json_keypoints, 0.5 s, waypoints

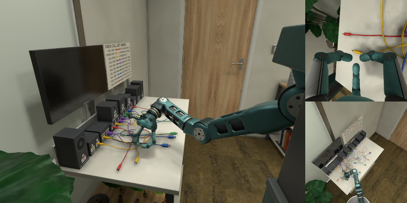R 237 507 63, -53 25 -81, 73 -35 -58, 21, tips 0 -19 136, 16 9 137, -16 9 137. Base. Camera -397 285 535, 91 22 -35, 23 -97 -1
{"arm": {"points": [300.0, 477.4, 160.7, 222.0, 514.4, 75.0, 251.8, 500.2, 51.3], "thumb": [0.0, -19.1, 136.2], "index": [16.1, 9.3, 136.5], "middle": [-15.9, 9.2, 136.6]}, "base": [0.0, 0.0, 0.000]}

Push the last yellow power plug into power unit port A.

{"arm": {"points": [301.0, 475.9, 135.5, 223.0, 512.9, 49.7, 252.9, 498.6, 26.0], "thumb": [0.0, -18.8, 136.7], "index": [16.3, 9.7, 136.7], "middle": [-15.9, 9.0, 136.9]}, "base": [-0.2, 0.0, 0.000]}
